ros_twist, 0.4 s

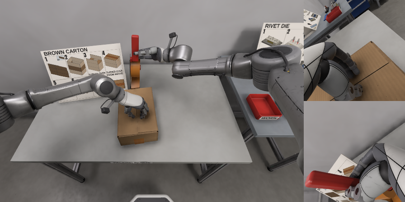R 785 77 1067, -10 99 -1, 86 9 -50, 19, tips 15 28 135, 19 60 134, 7 67 136, -10 74 133. L 518 72 899, 0 -1 -100, -10 99 -1, 23, tips 16 -33 133, 24 -71 134, 6 -72 135, -11 -74 131. Base. Head 0 52. Camera 133 1 1508, 62 0 -79, 0 -100 0

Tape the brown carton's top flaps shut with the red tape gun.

right_twist: {linear: {x: -0.108, y: -0.008, z: 0.043}, angular: {x: 0.07, y: -0.61, z: 0.02}}
right_gripper: {position: 0.004}
right_thumb: {thumb_x: 0.000, thumb_y: 0.000, thumb_z: 0.000}
right_index: {index_x: 0.000, index_y: 0.000, index_z: 0.000}
right_middle: {middle_x: 0.000, middle_y: 0.000, middle_z: 0.000}
right_ring: {ring_x: -0.001, ring_y: 0.002, ring_z: 0.000}
left_twist: {linear: {x: 0.000, y: -0.001, z: 0.000}, angular: {x: 0.00, y: 0.00, z: 0.00}}
left_gripper: {position: 0.028}
left_thumb: {thumb_x: 0.000, thumb_y: 0.000, thumb_z: 0.000}
left_index: {index_x: 0.000, index_y: 0.000, index_z: 0.000}
left_middle: {middle_x: 0.000, middle_y: 0.000, middle_z: 0.000}
left_ring: {ring_x: 0.000, ring_y: 0.000, ring_z: 0.000}
cmd_vel: {linear: {x: 0.000, y: 0.000}, angular: {z: 0.000}}
head: {pan: 0.00, tilt: 0.00}
